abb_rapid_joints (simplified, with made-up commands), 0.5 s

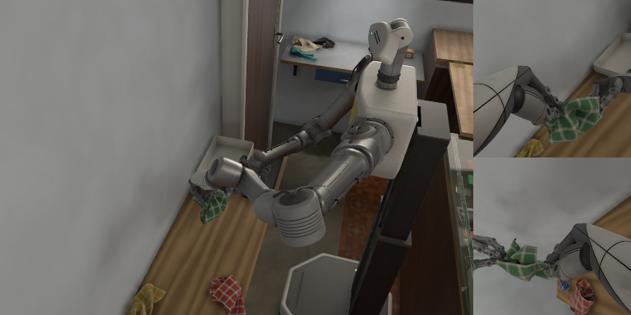R joints 24 9 -50 89 95 -16 44, 521 220 225, -25 93 26, 88 33 -33, 0, tips 17 43 135, 24 54 136, 7 52 136, -12 51 131. L joints 68 92 -90 133 48 -34 61, 543 309 343, -4 -11 -99, -94 35 0, 0, tips 17 -42 135, 26 -54 136, 6 -54 136, -12 -52 131. Torso joints 906. Base. Camera 178 1222 1371, 21 -72 -66, -96 -29 1
T_ROB_R: MoveAbsJ [23.9,9.5,-49.6,88.9,95.4,-15.6,44.4], v10, fine, tool0;
T_ROB_R: g_MoveTo 0.0;
T_ROB_R: Set_thumb [17.2,42.9,135.4];
T_ROB_R: Set_index [24.2,54.0,135.7];
T_ROB_R: Set_middle [7.4,52.4,136.5];
T_ROB_R: Set_ring [-11.6,51.5,131.2];
T_ROB_L: MoveAbsJ [68.0,92.0,-90.4,133.3,48.5,-33.6,60.9], v10, fine, tool0;
T_ROB_L: g_MoveTo 0.0;
T_ROB_L: Set_thumb [17.0,-41.8,135.3];
T_ROB_L: Set_index [26.1,-53.8,135.6];
T_ROB_L: Set_middle [6.3,-53.8,135.5];
T_ROB_L: Set_ring [-11.5,-51.5,131.3];
Set_torso [905.9];
Set_base [0.0,0.0,0.0];

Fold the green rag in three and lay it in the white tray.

T_ROB_R: MoveAbsJ [22.3,12.2,-50.3,99.6,50.2,-25.4,75.1], v100, fine, tool0;
T_ROB_R: Set_thumb [21.0,72.8,122.7];
T_ROB_R: Set_index [20.7,37.3,128.3];
T_ROB_R: Set_middle [5.9,43.1,131.7];
T_ROB_R: Set_ring [-11.6,51.4,131.2];
T_ROB_L: MoveAbsJ [67.1,92.3,-89.7,133.5,47.4,-33.8,64.7], v10, fine, tool0;
T_ROB_L: Set_thumb [19.8,-68.4,124.5];
T_ROB_L: Set_index [21.6,-40.0,129.9];
T_ROB_L: Set_middle [5.8,-46.6,131.8];
T_ROB_L: Set_ring [-11.5,-51.8,131.3];
